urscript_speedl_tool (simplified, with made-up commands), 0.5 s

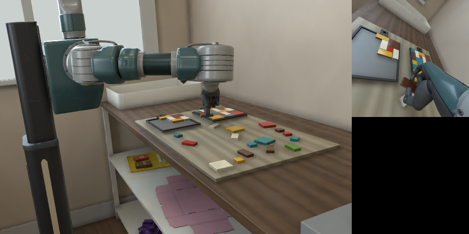R 103 341 1295, 0 100 1, 1 -1 100, 11, tips 18 29 107, 18 64 108, 6 45 63, -10 42 56, -22 42 51. Base. Camera 400, -2 25 97, 100 7 0

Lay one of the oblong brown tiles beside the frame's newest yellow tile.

speedl(in_tool([0.141, 0.098, 0.021, 0.00, 0.00, -0.73]), a=5)
rq_move(255)
set_thumb([0.000, 0.000, 0.000])
set_index([0.000, 0.000, 0.000])
set_middle([0.000, 0.000, 0.000])
set_ring([0.000, 0.000, 0.000])
set_little([0.000, 0.000, 0.000])
set_base([0.000, 0.000, 0.000])
